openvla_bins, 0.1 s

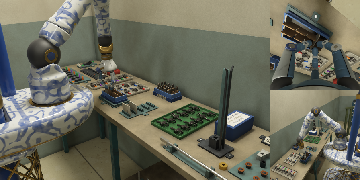R -134 -19 1342, 6 94 34, -57 -24 78, 15, tips 0 -19 147, 12 7 145, -11 7 145. Base. Camera 539, -4 -93 -37

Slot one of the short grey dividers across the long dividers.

127 128 128 128 128 128 45 128 128 128 128 128 128 126 129 128 128 128 128
